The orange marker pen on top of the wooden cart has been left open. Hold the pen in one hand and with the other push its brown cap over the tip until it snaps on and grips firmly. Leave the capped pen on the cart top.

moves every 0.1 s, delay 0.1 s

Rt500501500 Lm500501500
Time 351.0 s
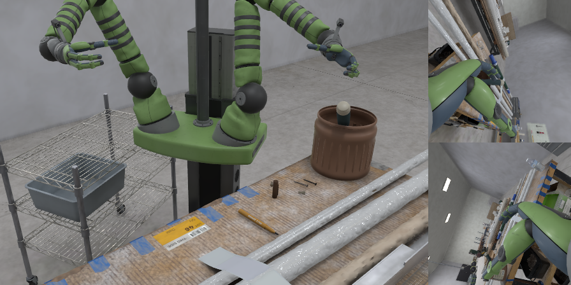C526 R425572549598487485486512402118t515472641i523610644m506610644e390547670 L585580558437486423431464563118t515527641i523390644m506390644e533548674

R502500499t500506502i500494500m500494500 L499499499500501499500t500495502i500506500m500506500
R504501498501501501500t500511502i500488500m500488500 L497499496499501498500t500489502i500512500m500512500
R510503494502502502500t500511504i500488500m500488500 L492498490499503495500t500489502i500512500m500512500
R516506491503503504500t500512501i500488500m500488500 L487497484498505492500t500491503i500512500m500512500
R524509485504504505500t500510500i500488500m500488500 L480496476497507487500t500491500i500512500m500512500
R532513481506505507500t500506498i500488500m500488500 L472495467495510483500t500491500i500512500m500512500
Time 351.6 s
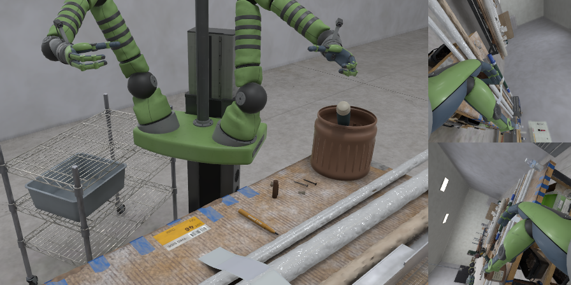C526 R427573547598489483485514402097t515485645i523597644m506597644e390547670 L583580555435489425431468565098t515516644i523403644m506403644e535548673

R537515477507506508500t500505499i500488500m500488500 L466496459495511480500t500494498i500512500m500512500
R540516476507506509500t500506501i500488500m500488500 L462496454494512479500t500493500i500512500m500512500e525493480
R541517475507506509500i500488500m500488500 L459498450494512479500i500512500m500512500
R541517475507507509500t500508499i500488500m500488500 L457499447493512479500t500491499i500512500m500512500
R541517475507507509500t500506500i500488500m500488500 L455502445493511480500t500493501i500512500m500512500
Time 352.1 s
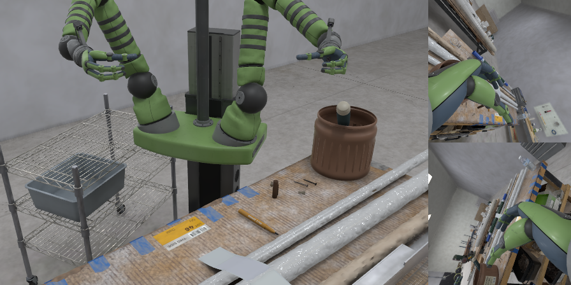C526 R441580537597501476476520405068t515495645i523577644m506578644e392547666 L569579540423502436436491576068t515506644i523423644m506423644e544546668

R541517476507507509500t500509501i500494500m500489500 L454504445493511481500t500490501i500506500m500510500
R540517476507507509500t500512502i500495500m500495500 L453506445494510482500t500488502i500505500m500505500
R541517476507507509500t500512501i500496500m500497500 L454508445494509483500t500488501i500504500m500503500
R540518476507508509500t500512501 L455510444494508484500t500488501
R541518477507508509500t500502500i500497499m500498499 L455513445494508485500t500496500i500504499m500503499
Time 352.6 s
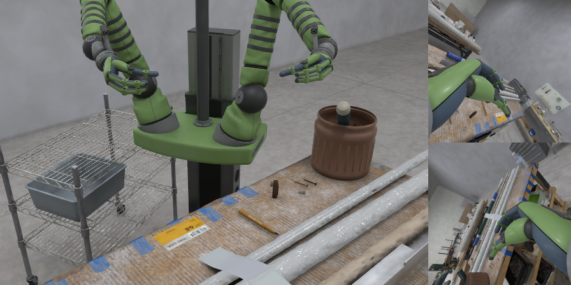C526 R457588526593516468465526410041t515509646i523565644m506565644e396547657 L551582518417519447449513585040t515491646i523435644m506436644e556543653

R540518478506507508500t500512501i499491497m500495498 L458515446495508486500t500486501i499510497m500505498
R538517479505507508500t499504500i500501500m501500500 L461516449496508485500t499497500i500499500m500499500
R536516480504507507500t500509501i500497500m500499500 L466518452498509484500
R537517481504507507500t500499499i501505501m500503501 L469520454499510482500m500497501
R539519482503507506500i500503501 L473522456500511480500
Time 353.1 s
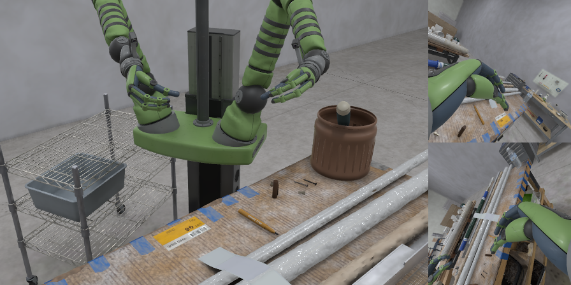C526 R472596516587529461453529417027t515520647i523561643m507562643e407547647 L534589497417534456464528589027t515480647i523438643m506437643e565544631

R541521482501506506500i500503501 L478522458501511478500
R541523483500506505500t500499500 L482523462502511478500
R540524484498506504500 L486522466503511477500
R541526485497506502500e521513470 L489522470503511477500
R540527486495506501500e510517465 L492522473503510477500
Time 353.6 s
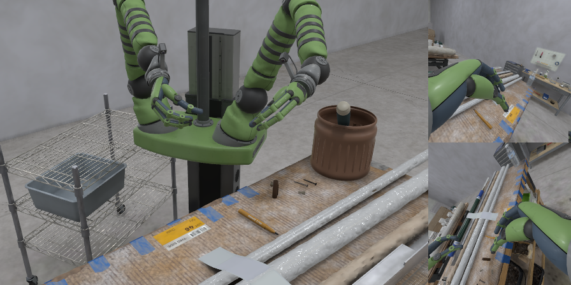C526 R488606508581536455444527422029t515519647i523563644m506564643e427547638 L525600481424558470488533594030t515482647i523436644m506436643e570549611

R540529488493505500500e507520462 L494523475504510478500
R540530490491505499500 L496523478504510478500
R540530491489504498500 L497524479505511477500
R540531492487504496500 L498524481505511477500
R540532493486503495500 L499525482505511477500
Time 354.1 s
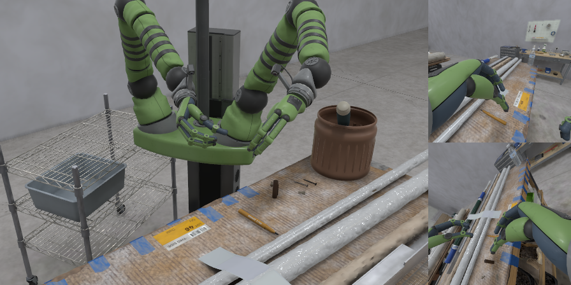C526 R504618501577533445438520424030t515519647i523563644m506564643e430555624 L524611471442580484512528595030t515482647i523436644m506436643e571554596

R540533494486503495500 L500526483505510477500
R539533493486503495500 L500527483504510477500
R540532492486503495500 L499529484504511477500
R539532490487503496500 L499531484504511477500
R539531488488503496500 L498534484504511477500
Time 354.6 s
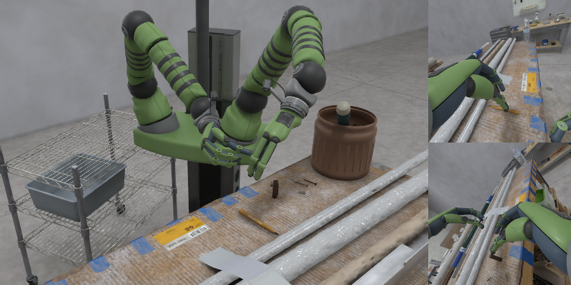C526 R520630497576517437435509424030t515519647i523563644m506564643e439568608 L525623464468595496533515593030t515482647i523436644m506436643e565560583

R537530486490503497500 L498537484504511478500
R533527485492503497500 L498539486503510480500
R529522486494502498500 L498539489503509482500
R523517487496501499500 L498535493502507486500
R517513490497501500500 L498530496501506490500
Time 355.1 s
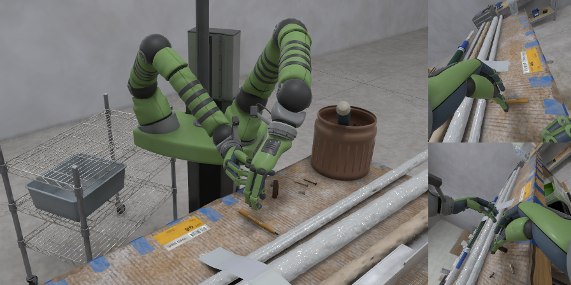C526 R534641490574506433433501426030t515519647i523563644m506564643e454585598 L526638458497600504549498587030t515482647i523436644m506436643e557567570

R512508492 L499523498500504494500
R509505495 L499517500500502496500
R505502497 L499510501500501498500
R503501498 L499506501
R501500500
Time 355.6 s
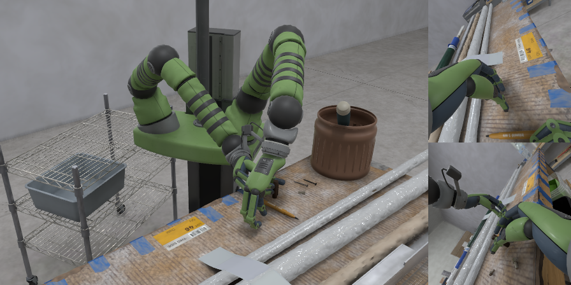C526 R540645487573504432432500427030t515519647i523563644m506564643e459592595 L527648457507600505553492585030t515482647i523436644m506436643e554570566

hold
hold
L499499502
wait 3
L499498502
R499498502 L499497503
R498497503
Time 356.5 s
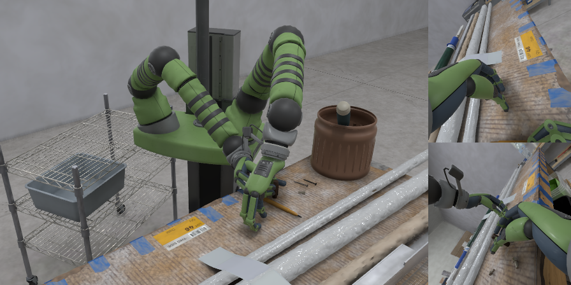C526 R540646486573504432432500427030t515519647i523563644m506564643e460593595 L527649457507600505553492584030t515482647i523436644m506436643e554570566

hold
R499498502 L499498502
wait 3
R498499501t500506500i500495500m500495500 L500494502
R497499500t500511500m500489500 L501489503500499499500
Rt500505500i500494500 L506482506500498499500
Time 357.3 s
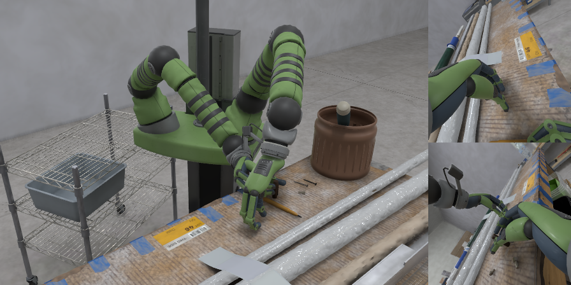C526 R540645486573504432432500427028t515520647i523562644m506563644e459592595 L526649457507600505553492584030t515482647i523436644m506436643e554570566

Rt500505500i500494500m500495500 L512478511499497499500
Rt500499500i500497500 L525479520499495500500
Rt500506500i499497498m500499499 L535483528499494500500
Rt500513500i499495497m500497498 L537493533499494500500
Rt501518499i499493496m500495497 L532502533500494499500
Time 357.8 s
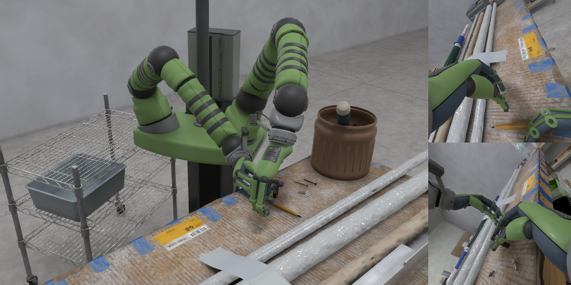C526 R539645486573504432432500427014t515526647i523555644m506555644e459592595 L533642462507600505549492587030t515482647i523436644m506436643e557565572

Rt501515499 L522511526500496499500
Rt501514499i499491497m499493497 L512516518500497499500
Rm499492497 L506517510
L502514506
L500510504
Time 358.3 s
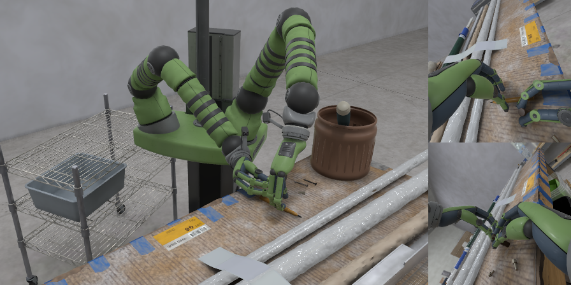C526 R539645486573504432432500427010t515530647i523555643m506555644e459592595 L542646471508600504544493590030t515482647i523436644m506436643e561560580

Rt502512500i498492497 L499506503
Rt502511500m500493497
hold
Rt501513499
Rt501514499i499491497
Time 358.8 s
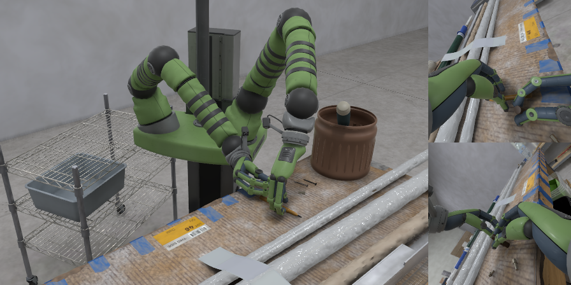C526 R540645486573504432432500427010t515530647i523555644m506555644e459592595 L543649471508600504543492590030t515482647i523436644m506436643e562560580

hold
hold
R497495502 L499501501t500495500i500505500m500505500
R495491502501499500500 L499503501
R491484503503497500500 L499504502t500495500i500505500m500505500
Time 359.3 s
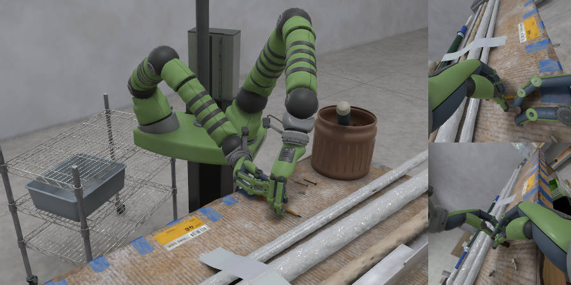C526 R539645486573504432432500427010t515530647i523555644m506555644e459592595 L543649471508600505543492590029t515481647i523437644m506437644e562560580

R486478502505494501500 L499503502t500495500i500505500m500505500
R477472498507490501500 Lt500495500i500505500m500505500
R468469492509487502500 L500501502i500505500m500505500
R462471484511485502500 Lt500496499i500505500m500505500
R461474478512484503500 Lt500501500i500505500m500499500
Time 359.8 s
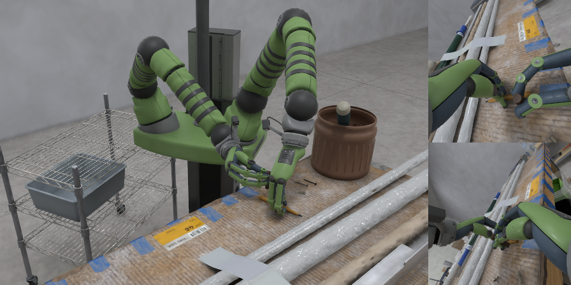C526 R534637486579509439439504421010t515530647i523555644m506555644e449584597 L542650471508600504544493590013t515474647i523446644m506445644e562560580

R464480477512485503500 Li500505500m500499500
R468484478510487503500 Li500505500
R475489485508489502500 Lt501494500i500501499m500503499
R481493490505492502500 L500500502t501490500i499501499
R488495495503495501500 Li499500499
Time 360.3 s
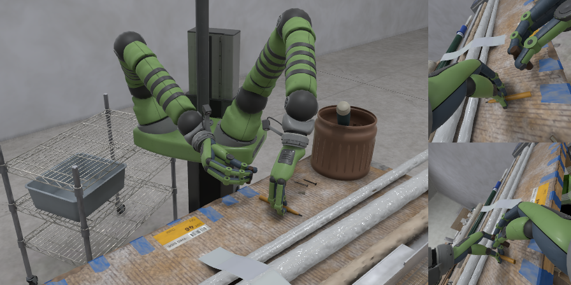C526 R521630478589520458455515412010t515530647i523555644m506555644e432581596 L542650471508600504544493590011t515475646i523452644m506445644e562560580

Lt501492500
hold
Lt501494500i500502499
hold
hold
L499495501499500499500
